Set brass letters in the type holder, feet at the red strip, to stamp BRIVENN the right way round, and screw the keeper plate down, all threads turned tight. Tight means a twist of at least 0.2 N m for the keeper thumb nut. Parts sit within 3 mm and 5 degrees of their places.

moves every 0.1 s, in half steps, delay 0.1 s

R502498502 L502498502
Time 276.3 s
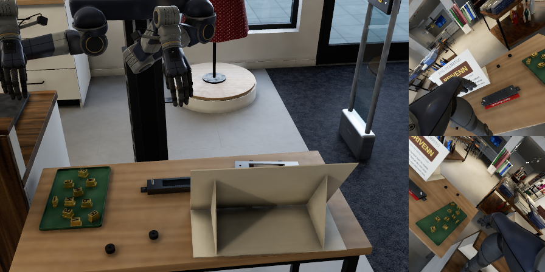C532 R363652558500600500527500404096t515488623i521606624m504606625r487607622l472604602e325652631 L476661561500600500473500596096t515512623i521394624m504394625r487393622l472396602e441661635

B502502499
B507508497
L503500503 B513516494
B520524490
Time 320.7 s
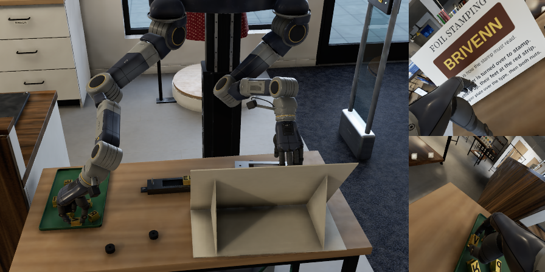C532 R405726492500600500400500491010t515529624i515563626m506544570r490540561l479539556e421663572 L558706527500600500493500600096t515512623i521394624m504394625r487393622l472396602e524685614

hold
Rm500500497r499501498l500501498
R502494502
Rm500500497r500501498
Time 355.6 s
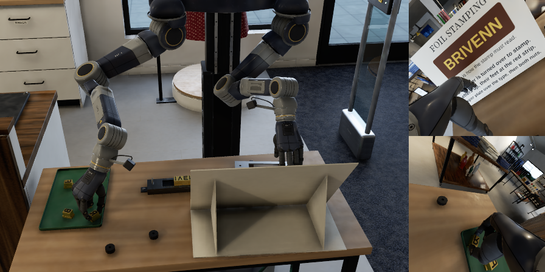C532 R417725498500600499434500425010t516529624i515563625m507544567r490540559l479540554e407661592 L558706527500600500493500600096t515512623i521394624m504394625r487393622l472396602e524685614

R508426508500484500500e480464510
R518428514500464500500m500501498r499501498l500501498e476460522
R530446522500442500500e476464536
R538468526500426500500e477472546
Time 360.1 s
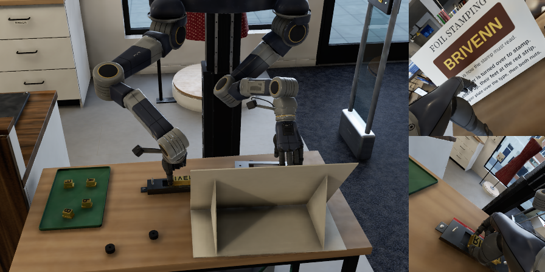C532 R472722534500600500492500600011t516529624i515564625m507545563r490542556l478542551e429648559 L558706527500600500493500600096t515512623i521394624m504394625r487393622l472396602e524685614

R502502502
R502502502
R502502502
hold
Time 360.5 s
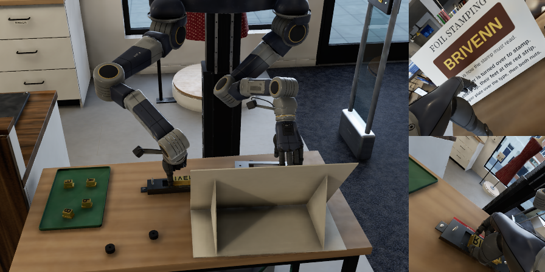C532 R472723534500600500492500600011t516529624i516564625m507545563r490542556l478542551e429648559 L558706527500600500493500600096t515512623i521394624m504394625r487393622l472396602e524685614

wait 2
Rt501506498i501493498
Rt500501500i500499500
Rt500498500i500502500
Rt500497500i500503500
Rt500496500i500504500
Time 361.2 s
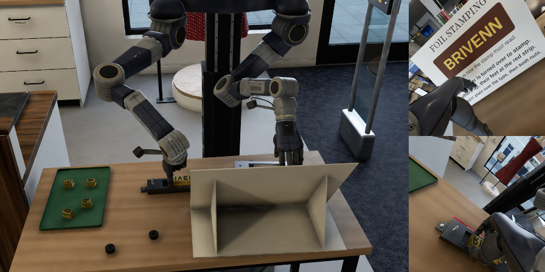C532 R472723534500600500492500600014t515527624i515565626m507545563r490542556l478542551e429648559 L558706527500600500493500600096t515512623i521394624m504394625r487393622l472396602e524685614

Rt500496500i500505500m500499503r500499502l500499501
Rm500499506r500499506l500500503
Rr500499505l500499503
Rm499500506l501498506
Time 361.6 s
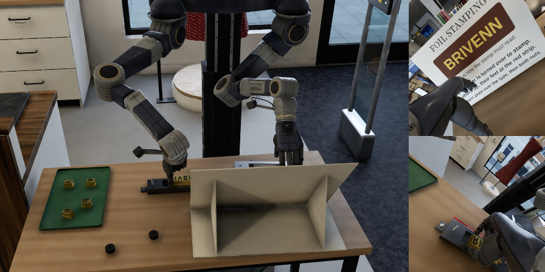C532 R472723534500600500492500600019t515523624i515570626m507544567r490541560l478541553e429648558 L558706527500600500493500600096t515512623i521394624m504394625r487393622l472396602e524685614

Rm499500505r500500502
Rm499500505r500500502l500500503
Rm500500502r500500502l500500502
Rm500500501r500500502
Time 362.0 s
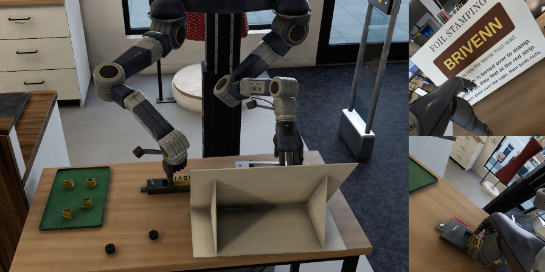C532 R472723534500600500492500600020t515523624i516571626m506543573r490541563l478540558e429648559 L558706527500600500493500600096t515512623i521394624m504394625r487393622l472396602e524685614

Rm500500501r500500502
Rr500500502
R502492502
R502480502
R498460500500506500500r500500501e492476500
R492440498500518500500e482468506
